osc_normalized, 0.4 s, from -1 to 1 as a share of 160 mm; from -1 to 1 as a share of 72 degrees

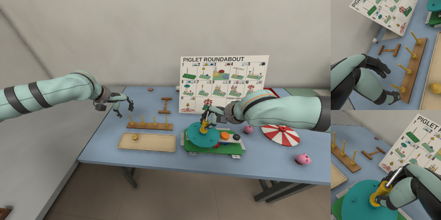R 553 -62 113, -7 32 -94, 96 29 2, 13, tips 13 26 104, 21 50 105, 4 51 105. L 566 276 129, 0 -1 -100, -89 45 0, 41, tips 12 -13 104, 20 -66 105, 6 -66 105. Base. Head 11 26. Camera 229 18 470, 73 17 -67, 18 -98 -5

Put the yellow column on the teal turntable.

[-0.001, 0.001, 0.016, -0.002, 0.004, 0.045, 0.99, 0.000, 0.000, 0.000, 0.000, 0.000, 0.000, 0.000, 0.000, 0.000, -0.003, -0.001, 0.002, 0.000, 0.000, 0.000, -0.02, 0.000, 0.000, 0.000, 0.000, 0.000, 0.000, 0.000, 0.000, 0.000, 0.000, 0.000, 0.000, 0.000, 0.000]
